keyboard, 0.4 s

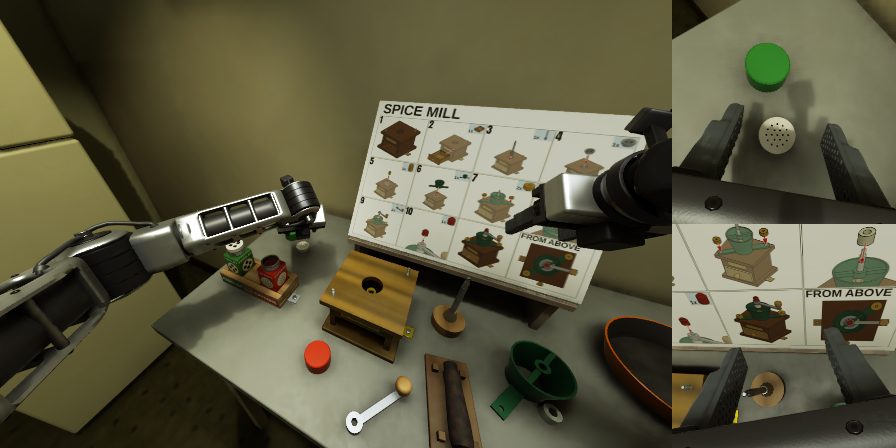R 305 201 268, 14 78 61, 97 1 -23, 61. L -97 370 492, -15 78 61, 97 0 23, 62. Base. Camera 1268, 0 58 81, 100 0 0

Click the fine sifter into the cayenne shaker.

L> f17 w2 x13
